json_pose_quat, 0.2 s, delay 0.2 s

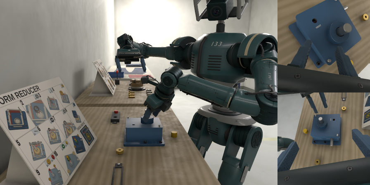R 382 -207 280, 20 74 -65, 96 -27 0, 110. L 437 27 118, -1 -59 -81, -96 -22 17, 50. Base. Camera 958 761 392, -52 -83 -20, -85 53 1
{"right": {"position": [0.382, -0.207, 0.280], "rotation": [0.256, -0.722, -0.549, -0.334], "gripper": 0.110}, "left": {"position": [0.437, 0.027, 0.118], "rotation": [0.249, 0.760, -0.571, 0.183], "gripper": 0.050}, "base": [0.000, 0.000, 0.000]}

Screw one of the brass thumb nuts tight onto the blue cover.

{"left": {"position": [0.504, 0.056, 0.104], "rotation": [0.151, 0.916, -0.366, 0.062]}}
